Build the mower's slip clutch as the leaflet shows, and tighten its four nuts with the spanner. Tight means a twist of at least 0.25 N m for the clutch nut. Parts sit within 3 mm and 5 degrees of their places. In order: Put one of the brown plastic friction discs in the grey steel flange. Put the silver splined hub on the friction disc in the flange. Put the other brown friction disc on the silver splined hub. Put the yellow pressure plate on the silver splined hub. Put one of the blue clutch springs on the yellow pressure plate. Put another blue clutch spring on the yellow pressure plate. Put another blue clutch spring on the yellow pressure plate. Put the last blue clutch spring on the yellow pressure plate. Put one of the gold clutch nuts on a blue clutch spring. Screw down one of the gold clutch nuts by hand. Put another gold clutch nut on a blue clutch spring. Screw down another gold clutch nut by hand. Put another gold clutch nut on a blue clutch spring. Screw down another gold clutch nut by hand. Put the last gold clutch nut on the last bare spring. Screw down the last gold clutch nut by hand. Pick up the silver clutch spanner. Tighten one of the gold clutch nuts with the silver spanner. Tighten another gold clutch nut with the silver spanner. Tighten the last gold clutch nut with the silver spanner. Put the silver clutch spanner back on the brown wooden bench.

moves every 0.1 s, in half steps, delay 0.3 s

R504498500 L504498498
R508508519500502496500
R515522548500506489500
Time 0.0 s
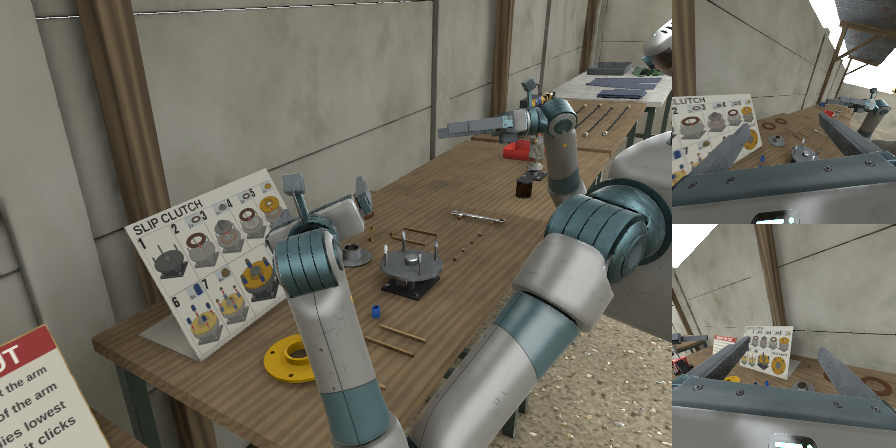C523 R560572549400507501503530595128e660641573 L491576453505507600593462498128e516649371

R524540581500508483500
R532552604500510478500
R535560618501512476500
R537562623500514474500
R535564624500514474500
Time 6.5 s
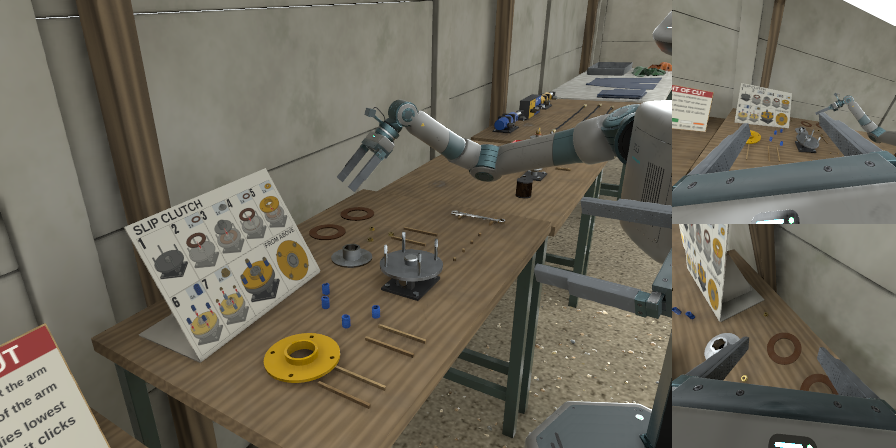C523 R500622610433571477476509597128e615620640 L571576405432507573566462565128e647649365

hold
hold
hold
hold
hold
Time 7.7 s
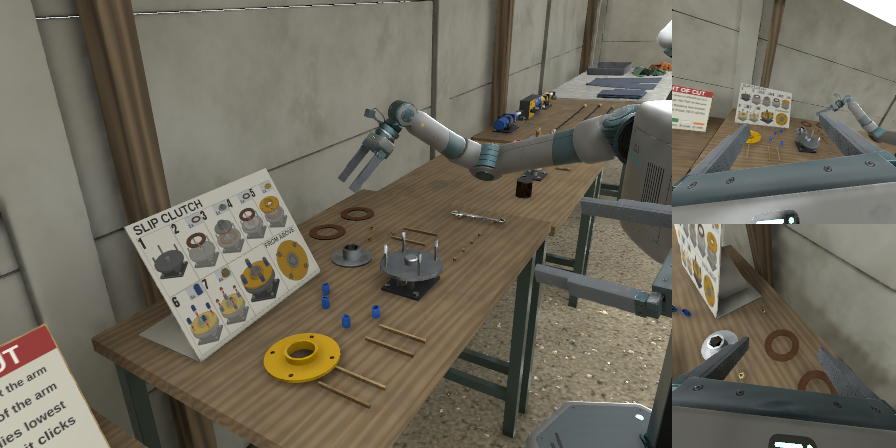C523 R502625615436574481480508598128e617619643 L571576404432507573566462565128e647649365

R538560593512512475500
R530544570511510482500
R518526541506506489500
hold
R503500506502502498500
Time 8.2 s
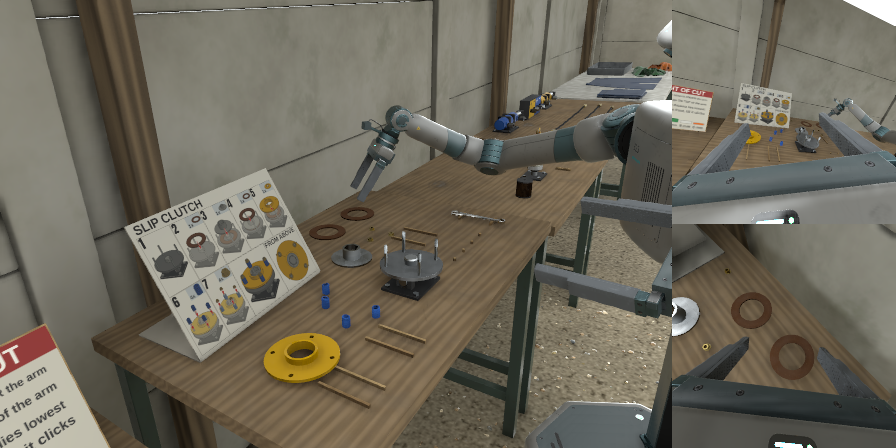C523 R510639635450586492489503599128e621617646 L571576405432507573566462565128e647649365

R502498500
hold
R500502500
R492518500
R481538497
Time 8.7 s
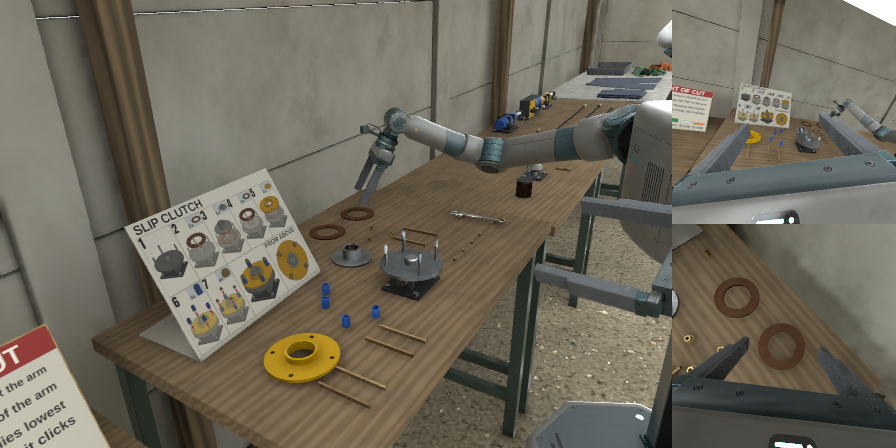C523 R512643640454589496492500600128e621616647 L571576405432507573566462565128e647649365

R477550496
R479550498
R485542499
R494534499500500502500
R498530500e500520490
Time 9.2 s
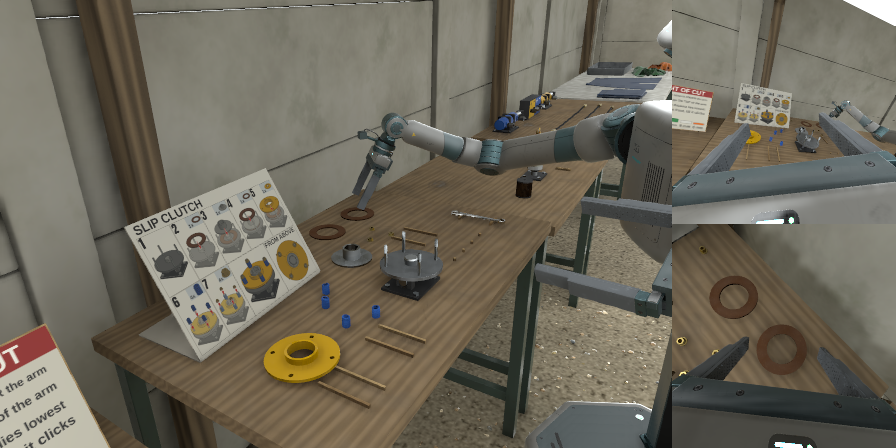C523 R509649640454589496492500600128e619618645 L571576405432507573566462565128e647649365

R502526502
R502518502
hold
hold
hold
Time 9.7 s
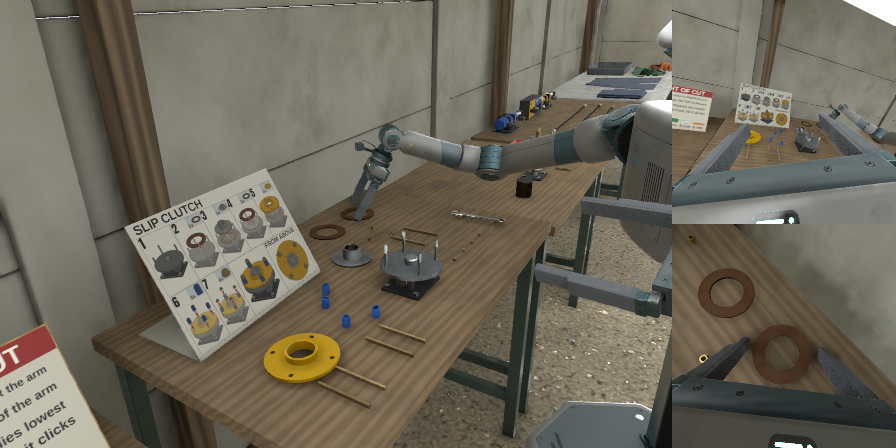C523 R507657640454589496492500600128e620622643 L571576405432507573566462565128e647649365

R502502500500500500460
R502502500500500500460
R502502500500500500460
R502502500500500500490
R502502500500500500490
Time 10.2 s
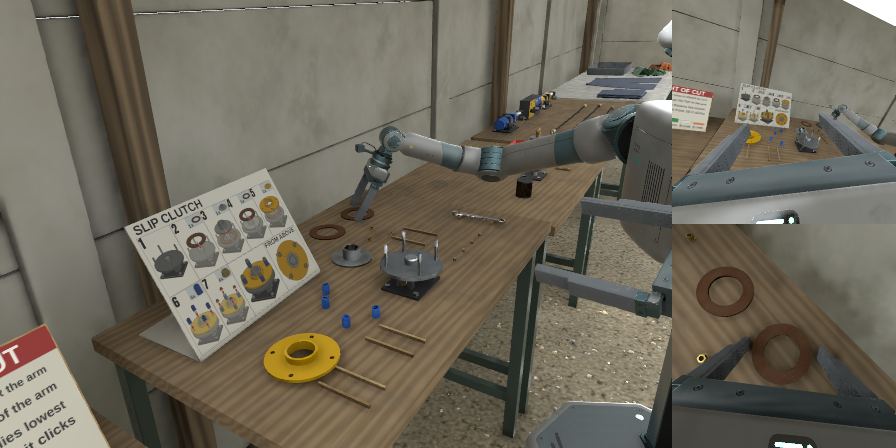C523 R507657640453588496492500600103e620622643 L571576405432507573566462565128e647649365

R502502500500500498490
hold
hold
R500502500500500500500
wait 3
R502474498500494500500
R503446493500488500500
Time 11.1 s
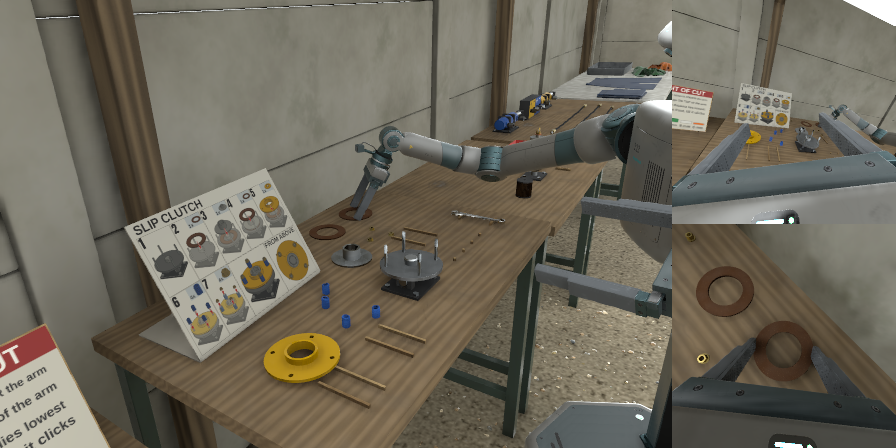C523 R507657640454589496492500600103e620622643 L571576405432507573566462565128e647649365

R508422476500482500500
R514422455500478500500
R522436423500476500500
R529452397500474500500
R532462378500472500500
R535464371498472500500e484512481
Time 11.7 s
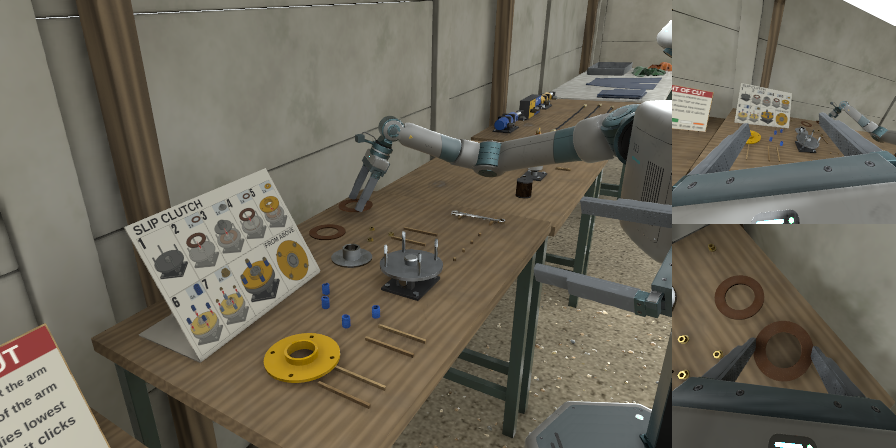C523 R508646635455589492482500598103e618617644 L571575405432507573566462565128e647649365

R534464369498470500500
R536464369498472500500
R535464371500472500500
R535464371500472498500
R535466371500472498500
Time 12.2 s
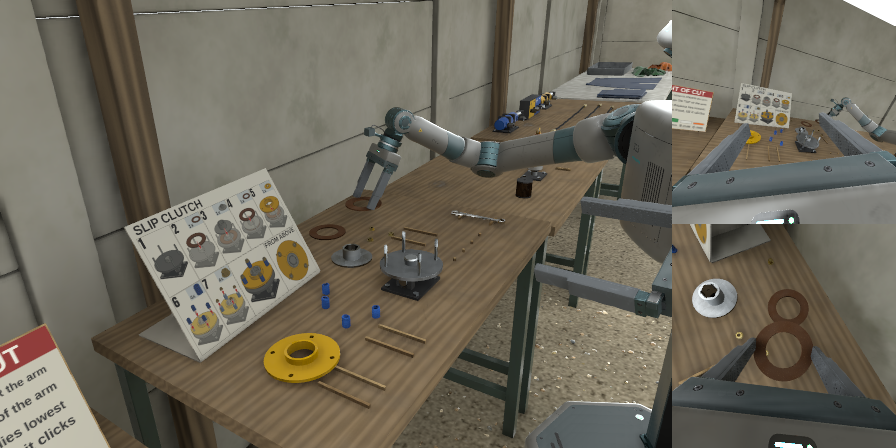C523 R514638609457588483462499593103e615618641 L571576405432507573566462565128e647649365

R537466371498472498500
R537464371498472500500
R537464371498472500500e459480465
R537466373500472500500e456474463
R535464373498472500500e453476454
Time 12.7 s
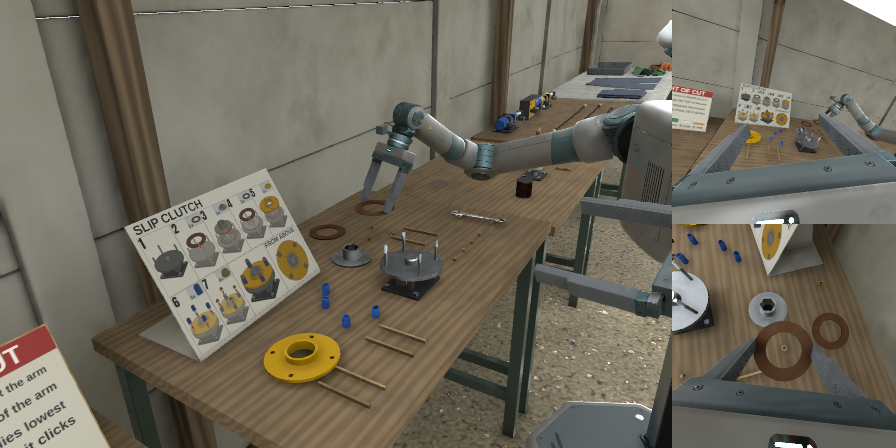C523 R521630581461589475444499583103e607617634 L571576405432507573566462565128e647649365

R535464373498472500500e453470454
R535466375498472500500e453462454
R533470394500472500500e460464461
R529476415500474500500
R521484439498480498500
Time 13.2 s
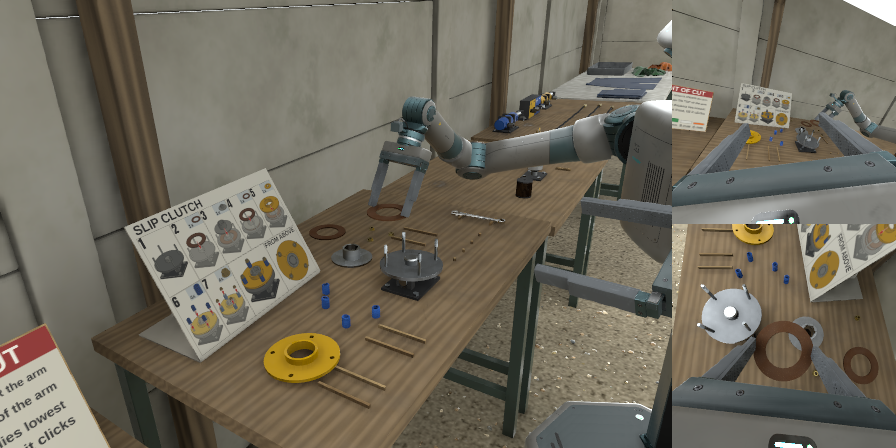C523 R528623553467589467428499570103e597611625 L571576404432507573566462565128e647649365

R514490457
R510498470
R509502474
R507510482
R504516491
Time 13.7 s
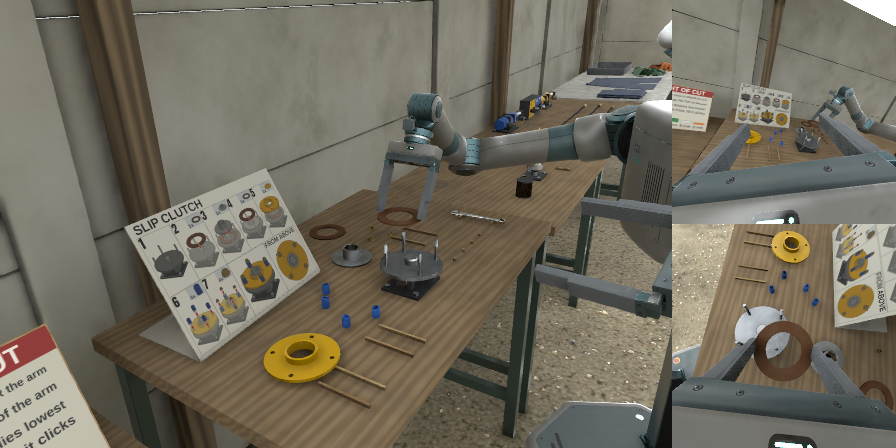C523 R533620538473589462419500559103e592608619 L571576404432507573566462565128e647649365

R504516499
R502512502
R503508504
R502506502
R502504502
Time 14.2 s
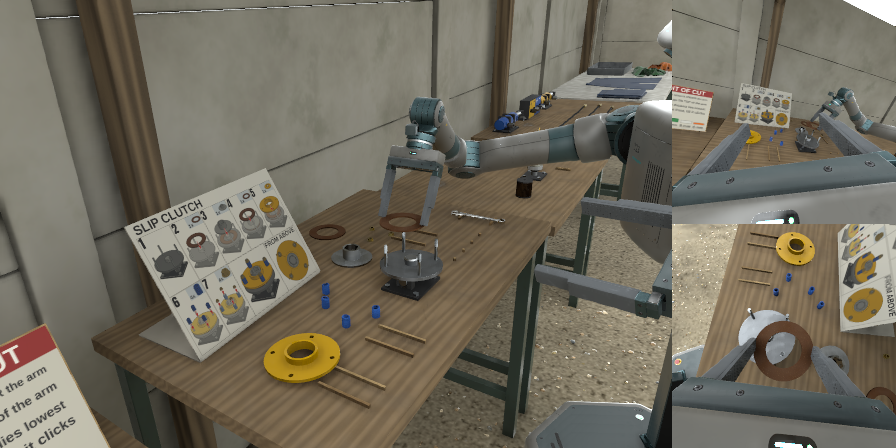C523 R534622534473589462419500558103e592609617 L571576404432507573566462565128e647649365

hold
hold
hold
R506498487
R510498470
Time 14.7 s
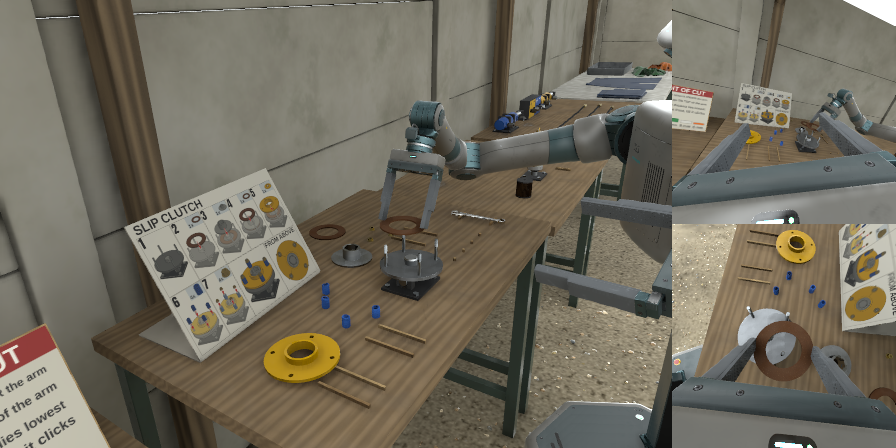C523 R534624534473589462419500558103e592611618 L571576404432507573566462565128e647649365

R513498453
R515500448
R515502450
R514504457500498502500
R512506467
R508512478
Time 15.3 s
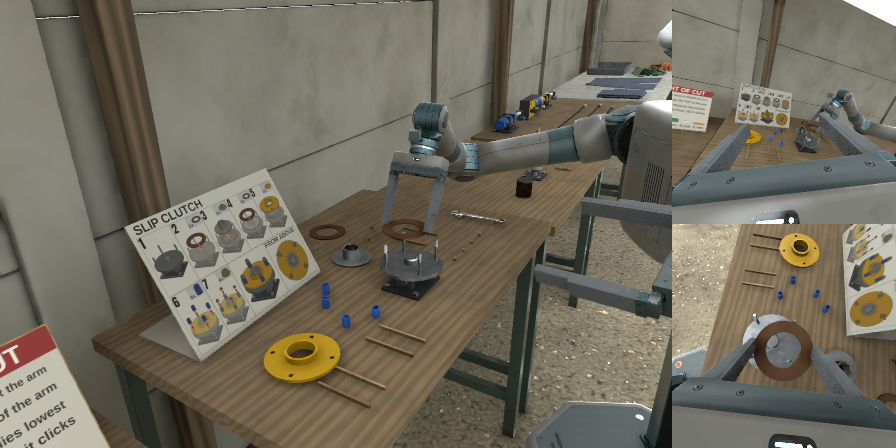C523 R535624527473589462419500559103e590611613 L571576404432507573566462565128e647649365

R506518489
R503526495
R502538500
R502548502
R502556502
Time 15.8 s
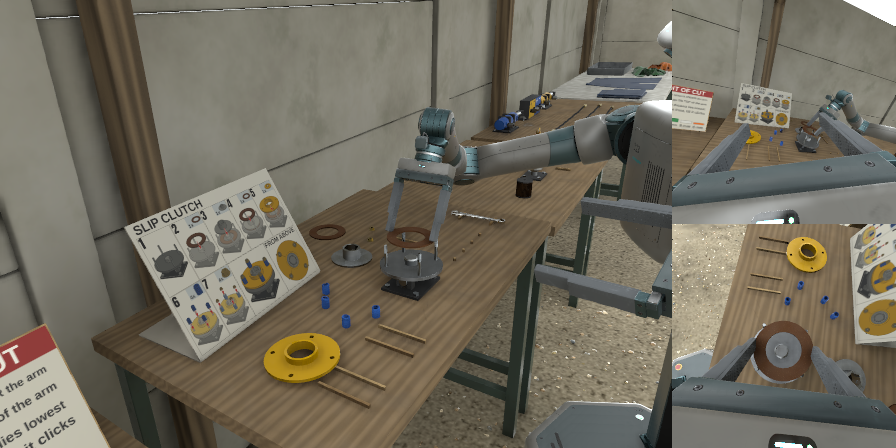C523 R537627520473589462418500558103e588613609 L571576404432507573566462565128e647649365

R502556502
R503546504
R502534502
R503520504
R502512502
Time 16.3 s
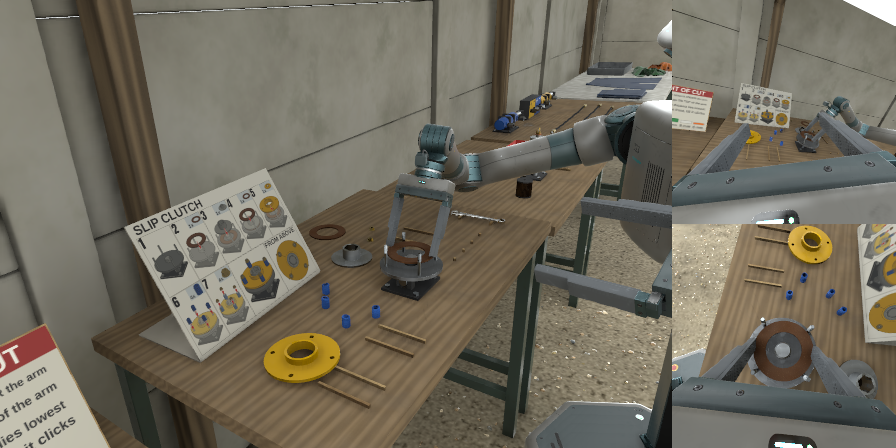C523 R537638520473589462418500558103e592620610 L571576404432507573566462565128e647649365

R502504502
hold
hold
R502500502500500500519
hold
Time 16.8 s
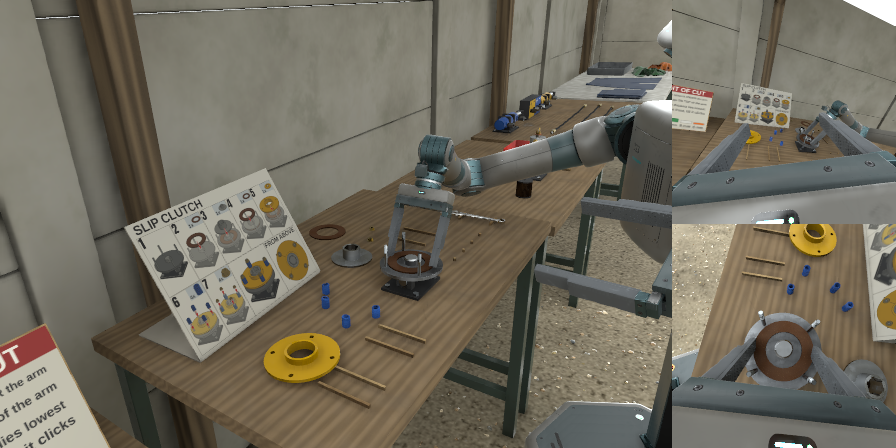C523 R537642520473588462418500558103e593621611 L571576404432507573566462565128e647649365

hold
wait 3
R502472502500504500500e492492489
R502446502500506500500
R500418502500510502500
R501412504500510502497
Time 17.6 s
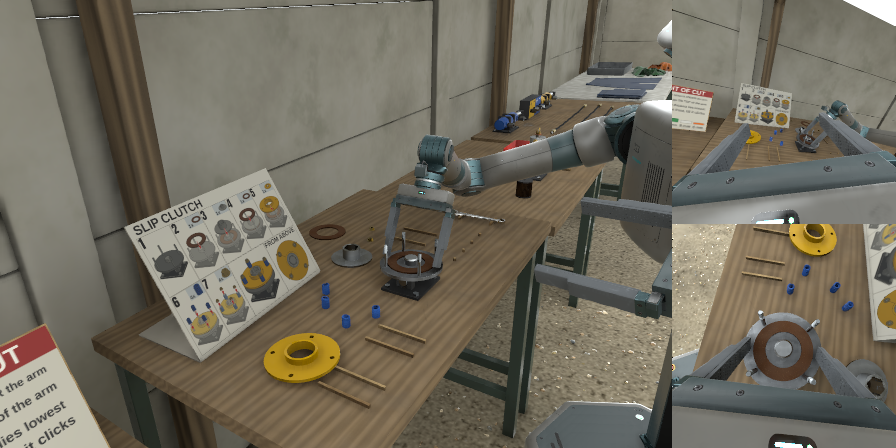C523 R537642520473589462419500558122e592621610 L571576404432507573566462565128e647649365

R496416511500510500500
R488426525500510500493
R469448553500512500500
R454468580500512500491
R440484601500516500500
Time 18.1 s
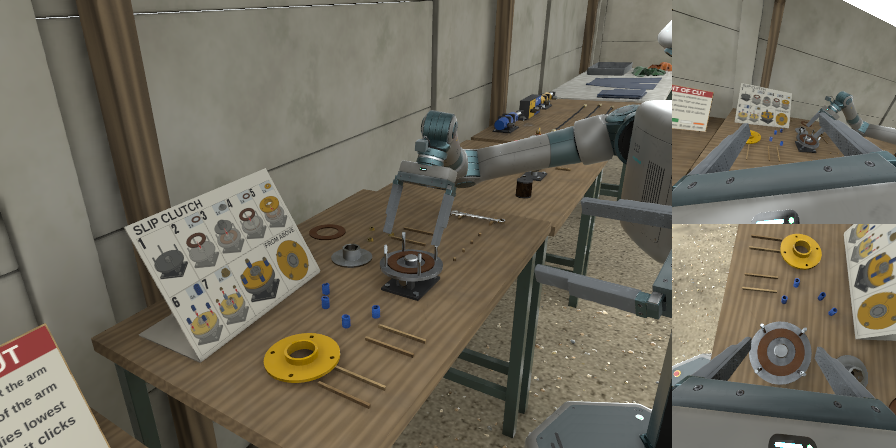C523 R536625521470588464423500564112e588611609 L571576404432507573566462565128e647649365

R435488608500520500493
R432502604500522500500
R433518596500524500489
R433546586500528500500
R435570577502534500491
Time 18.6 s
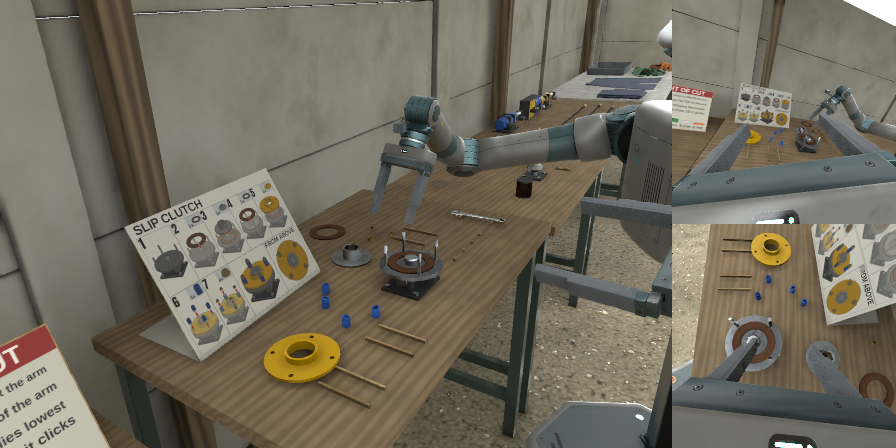C523 R524620541466589468432500573096e591607617 L571576405432507573566462565128e647649365

R438586571502534502500
R443590562502534502496
R452578550500526502500e511542496
R466560537500520502500
R482534522
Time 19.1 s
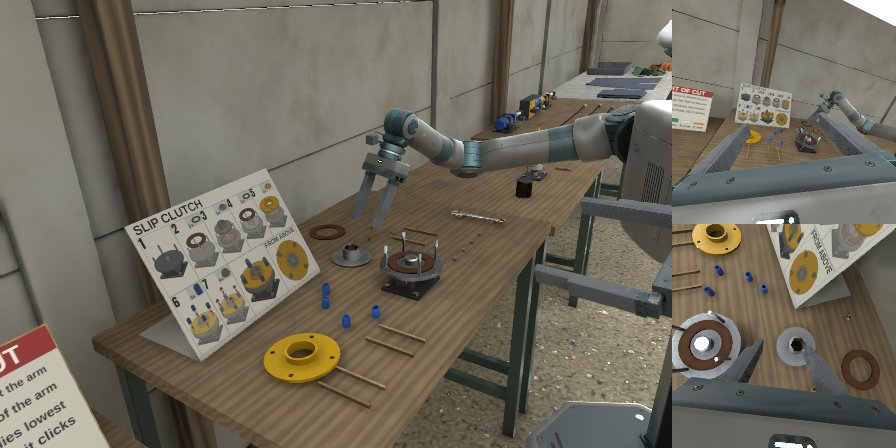C523 R509635557461589477450500586072e595612621 L571576404432507573566462565128e647649365

R494514509500506502500
hold
R502498502
hold
R500502500
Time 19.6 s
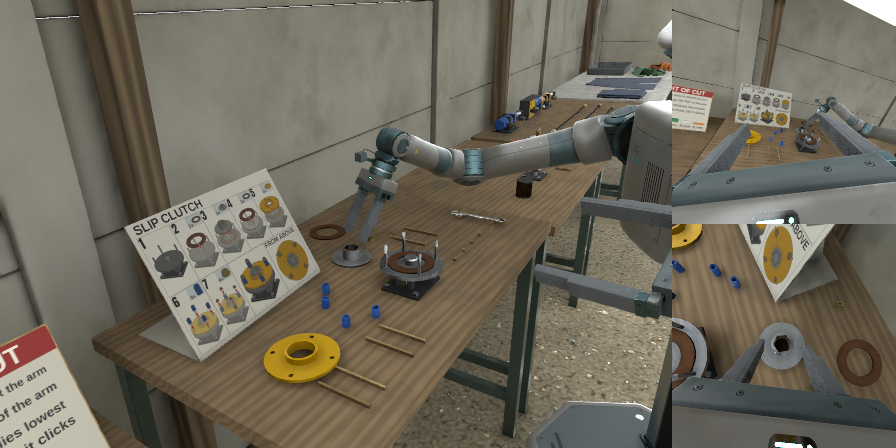C523 R505643562458589481458500591072e596616621 L571576404432507573566462565128e647649365

R491520494
R483538487
R481548487
R488544490
R495538497
R500532500
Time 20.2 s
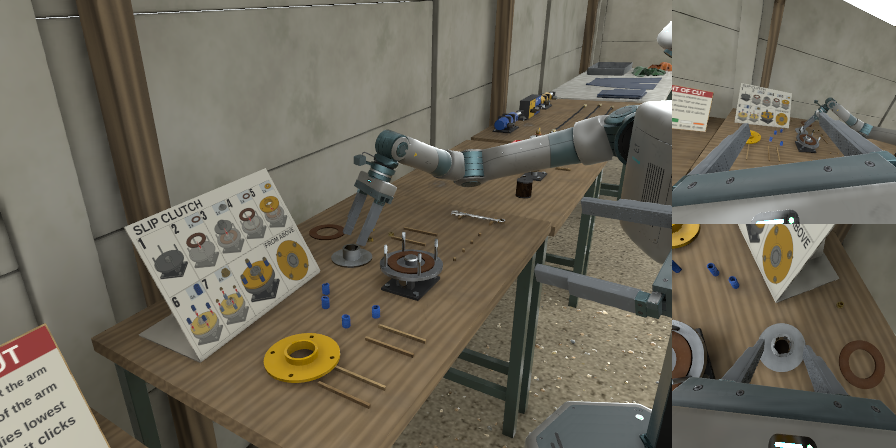C523 R503647560458589481458500591072e596618618 L571576404432507573566462565128e647649365

R502520502
R502510502
hold
hold
hold
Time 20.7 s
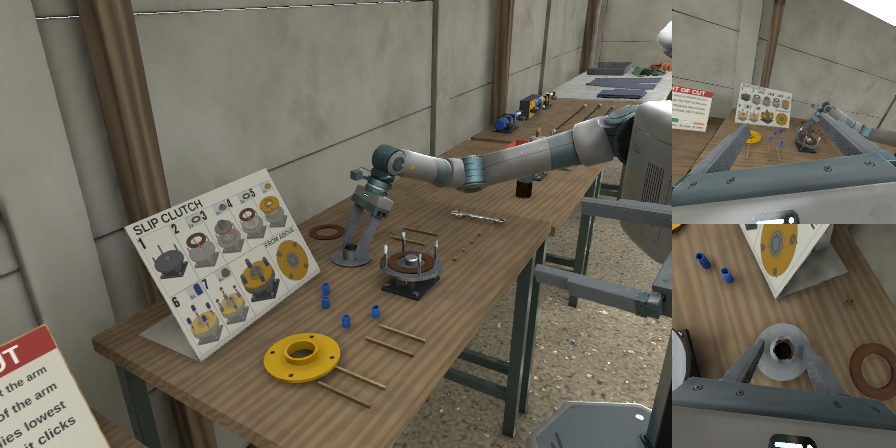C523 R501655559458589481458500591072e596621617 L571576405432507573566462565128e647649365

R502498502500500500460
R502498502500500500460
R502498502500500500460
R502498502500500500490
R502498502500500500490
R502498502500500500490
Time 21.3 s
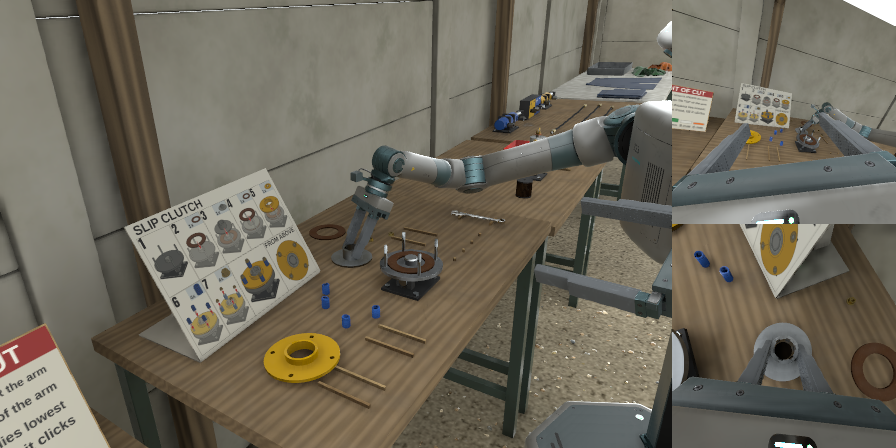C523 R501655559458589481458500591046e596622618 L571576404432507573566462565128e647649365

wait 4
R502468502500502500500
R504438499500506500500
R511406492500508500500
R525392483500510500500
R541390472500510500500
R556390463498512502500
R567394455498512502500
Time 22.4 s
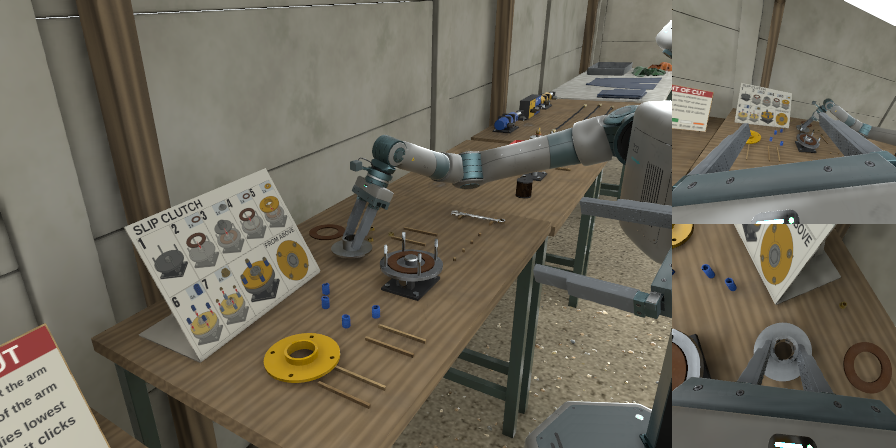C523 R503643558458589483462500592046e594616617 L571576404432507573566462565128e647649365

R576400449498512500500e481442495
R585412445500514500500e483418507
R595428441500514500500e487398517
R604450436500516500500e488398510
R605470433500516500500e488412500
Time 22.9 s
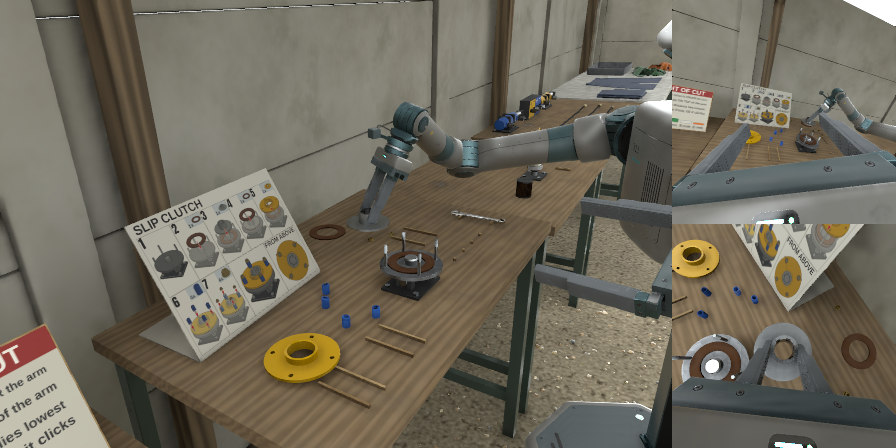C523 R516622548456589487470500596046e590604616 L571576404432507573566462565128e647649365

R596488435500516498500e486422488
R579498442500514498500e485428485
R557506459e490450488
R538510474
R522516488
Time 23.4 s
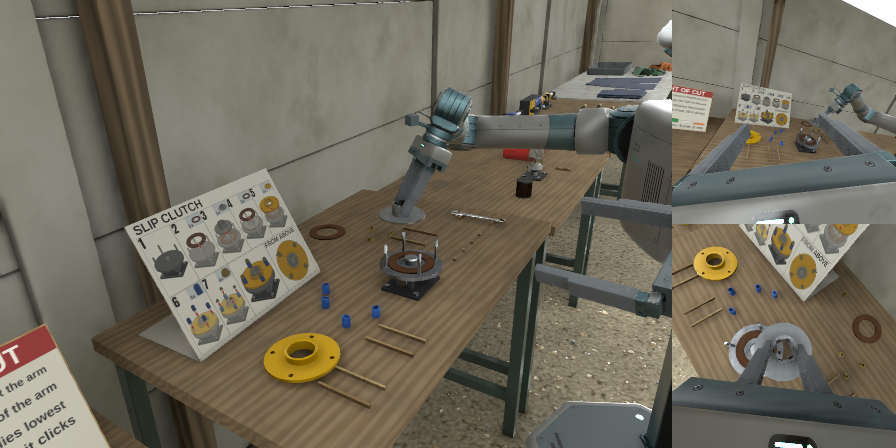C523 R536616534455589492482499598046e587585616 L571576404432507573566462565128e647649365

R511520496
R506516499
R502508502
R502504502
R502502502
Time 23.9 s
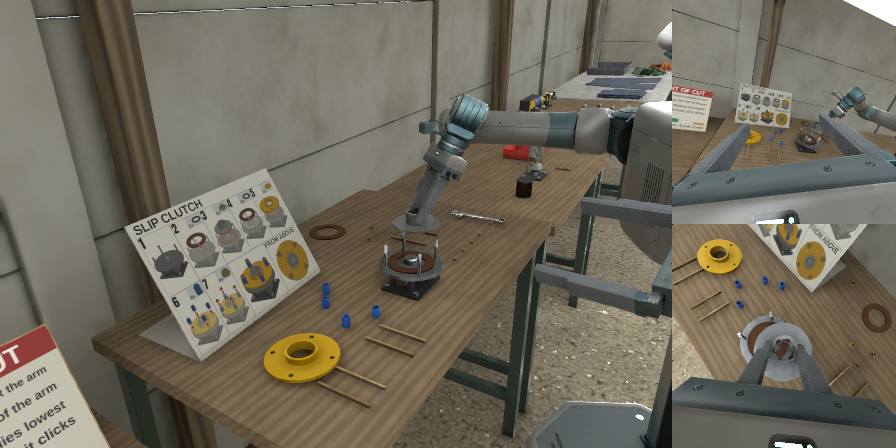C523 R541620531455589493484499599046e586584615 L571576405432507573566462565128e647649365

R504502501
hold
hold
hold
R497494486
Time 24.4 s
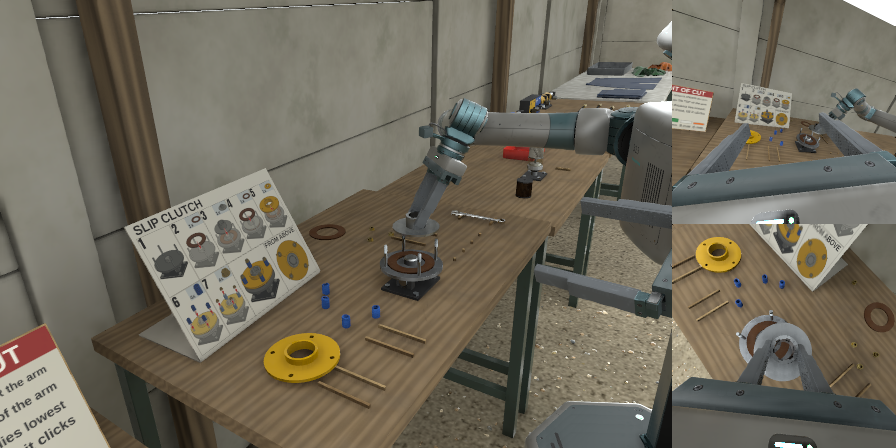C523 R541622530455589493484499599046e586585615 L571576404432507573566462565128e647649365

R490496469498500502500
R483498454
R481500453
R487504462
R491508475
R497516486
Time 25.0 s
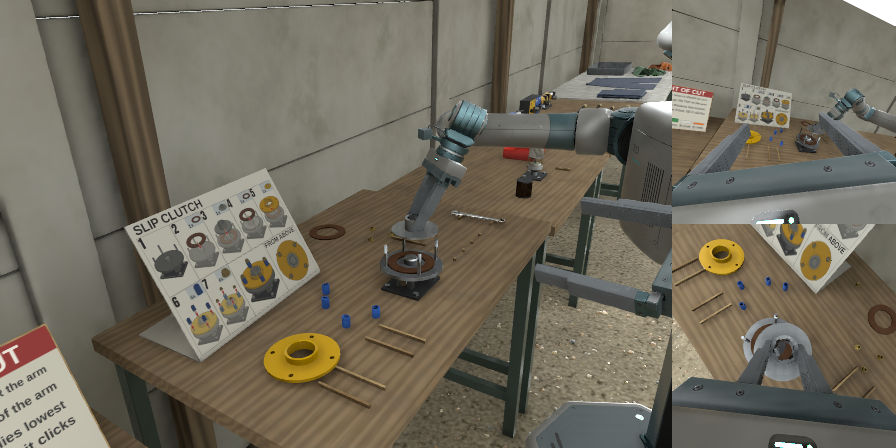C523 R538622525455589493484500599046e583585609 L571576404432507573566462565128e647649365

R501522496
R502534500
R502542502
R502550502
R502550502
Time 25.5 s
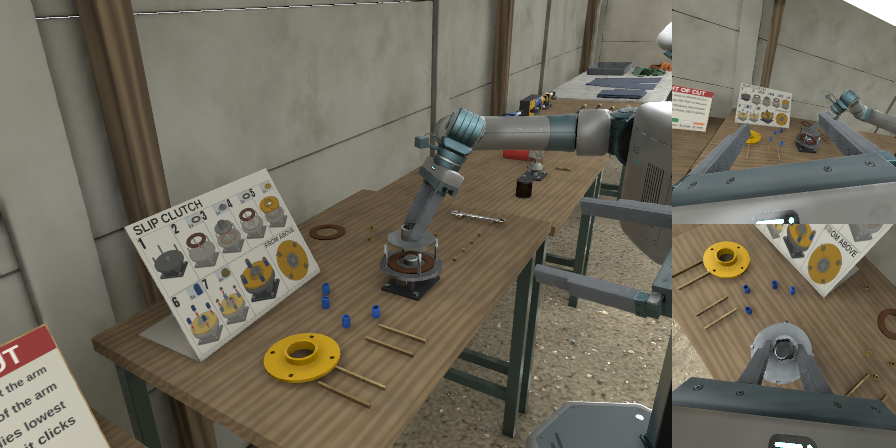C523 R536626520455589493484500599046e582588606 L571576405432507573566462565128e647649365

R504540501
R505528503
R505516503
R502508502
hold
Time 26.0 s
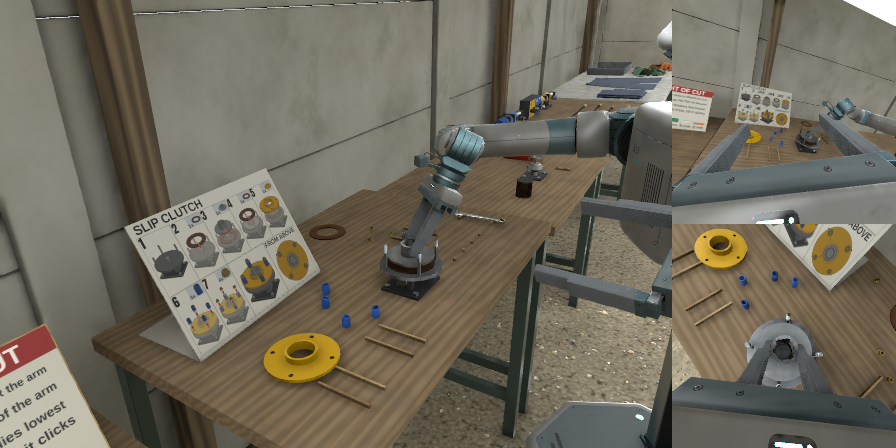C523 R536637520455589493484500599046e583595607 L571576404432507573566462565128e647649365

hold
hold
R502500502500500500516
hold
hold
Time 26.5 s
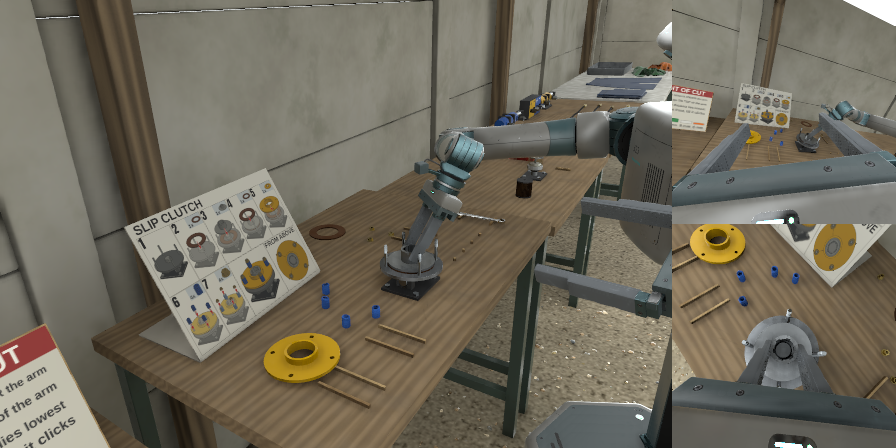C523 R536639520455589493484500599046e583596607 L571576404432507573566462565128e647649365

hold
hold
hold
R502468502500504500500
R503438504500506500500
R501412504500506500500
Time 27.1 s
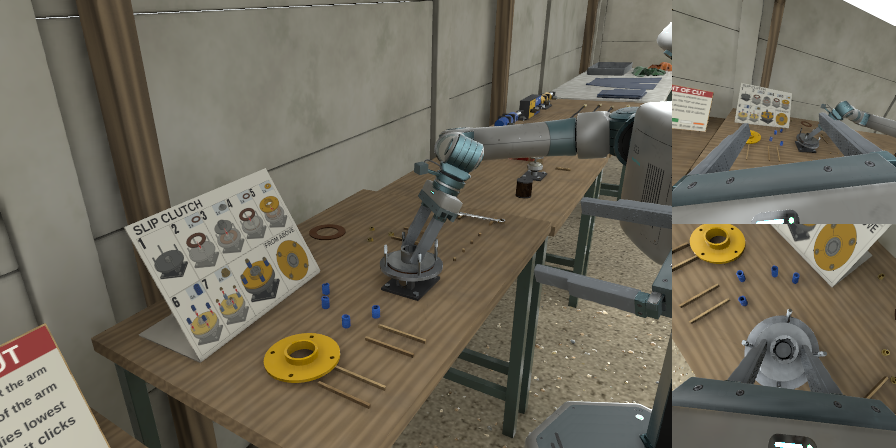C523 R536639520455589493484499599062e583596607 L571576404432507573566462565128e647649365

R498410511500506500506
R484430536500508502500
R470456567498510502508
R454480598500510500500
R443496619500512500508e537496576
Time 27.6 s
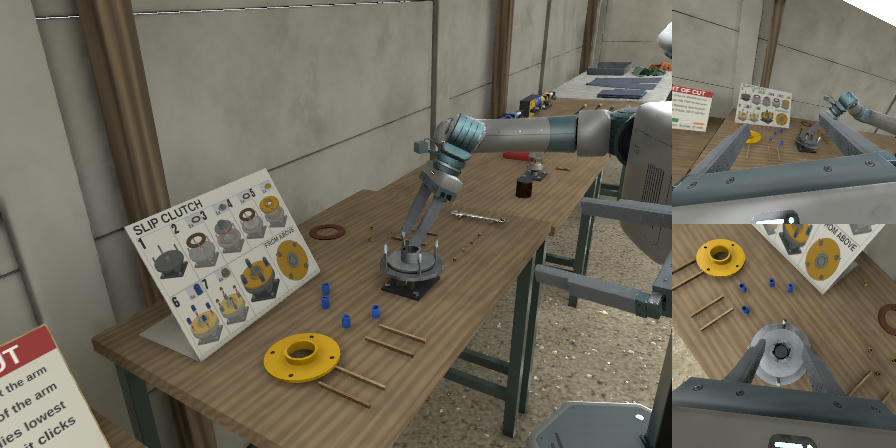C523 R535624522454589495488499599068e582587606 L571576404432507573566462565128e647649365

R438506626500512500500
R438514626500512502508
R438522626500514502500
R438528626500516502508
R436534624500516502500
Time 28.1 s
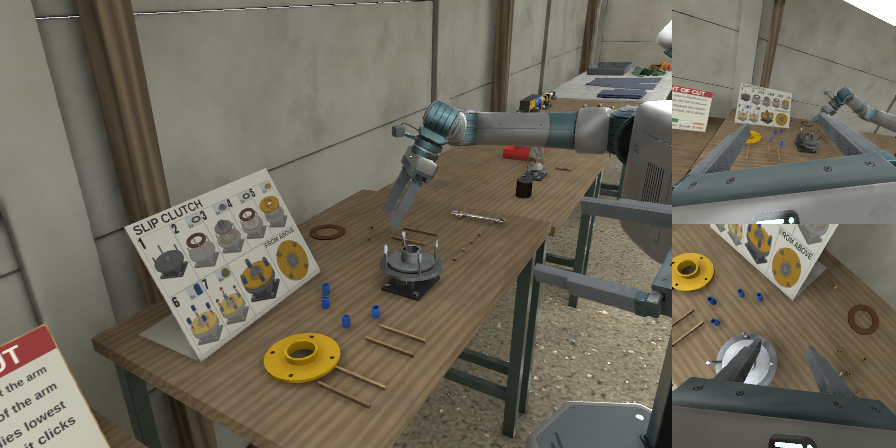C523 R524623545454589498496500600092e589586621 L571576405432507573566462565128e647649365

R436540622500516502508
R433540621500518502500
R431540617500518502508
R426540616500518502500
R424540614500518502508
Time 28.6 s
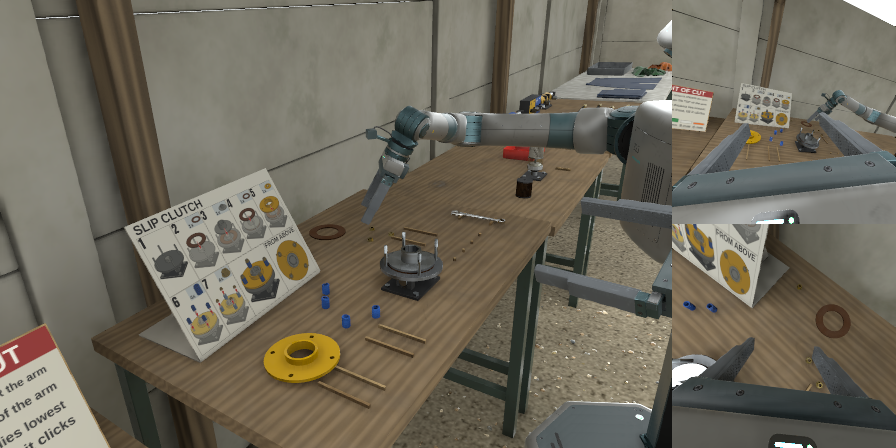C523 R510631572454589504508500600108e596590630 L571576405432507573566462565128e647649365

R424538612500518502500
R427536608500518502504
R436530592500514502500
R450522571500512502500
R471512542
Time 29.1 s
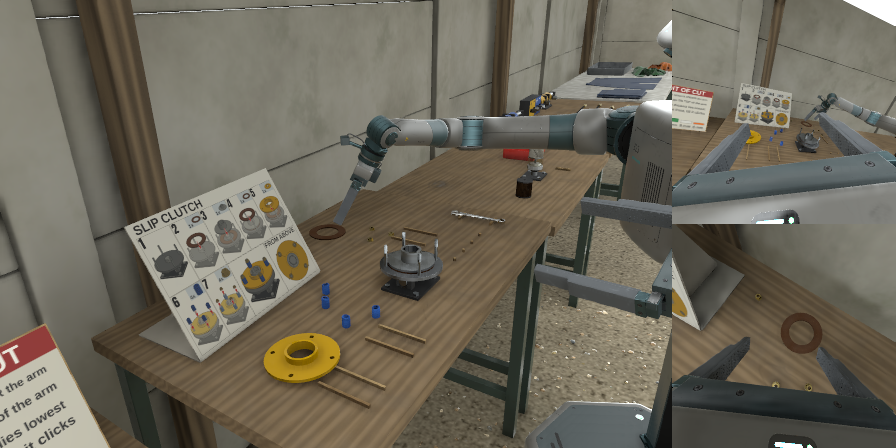C523 R493640596455589510521500598128e597593631 L571576405432507573566462565128e647649365

hold
R499498504
hold
R502496500500500502500
R502498500
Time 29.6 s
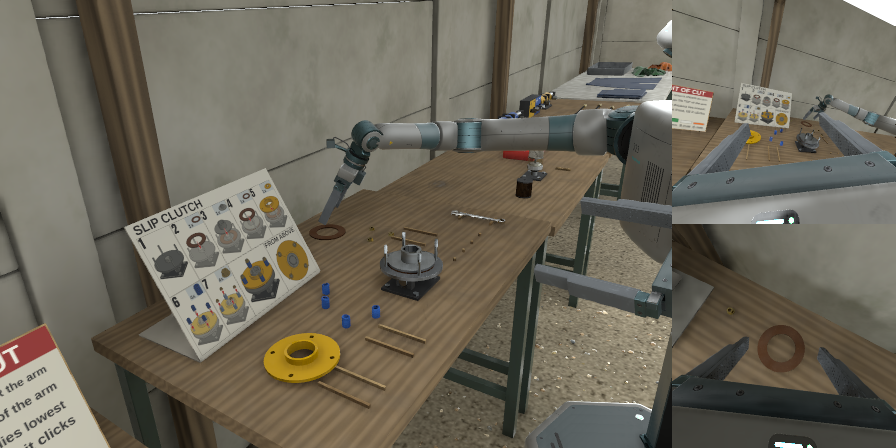C523 R487643605455588512526500596128e596594629 L571576405432507573566462565128e647649365

hold
R500502502
R492518501
R484538503
R482550501
